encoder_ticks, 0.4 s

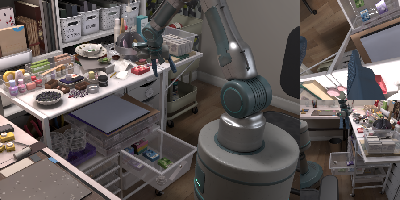R joints 58 31 105 -30 34 54, 286 -539 526, -11 -35 -93, 99 0 -11, 72. Torso joints 98. Camera 394 1039 1185, -4 -89 -45, -100 4 2
2709,2396,3240,1711,2433,2666,72,98

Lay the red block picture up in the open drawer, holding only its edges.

2685,2475,3046,1757,2595,2805,72,98
